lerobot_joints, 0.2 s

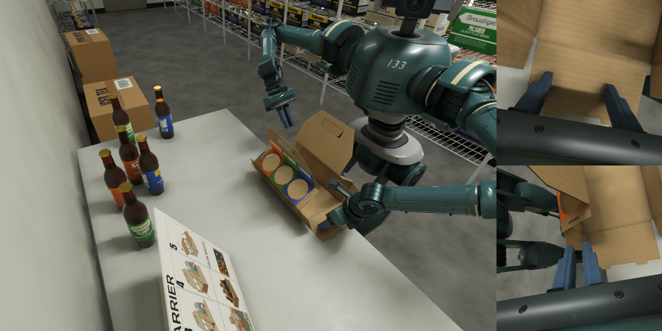R joints 88 81 -102 137 -72 58 -43, 273 -176 952, -11 57 -82, 99 4 -11, 10. L joints 89 58 -125 118 -92 37 -36, 352 172 817, 0 -43 -90, -100 0 0, 69. Torso joints 403. Base. Camera 855 501 1507, -39 -65 -65, -86 51 1
{"right_j1.pos": 88.2, "right_j2.pos": 80.6, "right_j3.pos": -101.6, "right_j4.pos": 137.0, "right_j5.pos": -71.7, "right_j6.pos": 57.6, "right_j7.pos": -43.2, "right_grip.pos": 9, "left_j1.pos": 88.9, "left_j2.pos": 58.2, "left_j3.pos": -124.6, "left_j4.pos": 117.8, "left_j5.pos": -92.1, "left_j6.pos": 37.3, "left_j7.pos": -36.4, "left_grip.pos": 63, "t1.pos": 402.9, "forward.pos": 0.0, "left.pos": 0.0, "turn_left.pos": 0.0}

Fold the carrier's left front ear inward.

{"right_j1.pos": 79.6, "right_j2.pos": 88.0, "right_j3.pos": -106.4, "right_j4.pos": 137.0, "right_j5.pos": -72.7, "right_j6.pos": 47.1, "right_j7.pos": -57.4, "right_grip.pos": 6, "left_j1.pos": 88.4, "left_j2.pos": 57.9, "left_j3.pos": -124.8, "left_j4.pos": 117.6, "left_j5.pos": -92.9, "left_j6.pos": 36.7, "left_j7.pos": -36.0, "left_grip.pos": 63, "t1.pos": 402.6, "forward.pos": 0.0, "left.pos": -0.1, "turn_left.pos": 0.0}
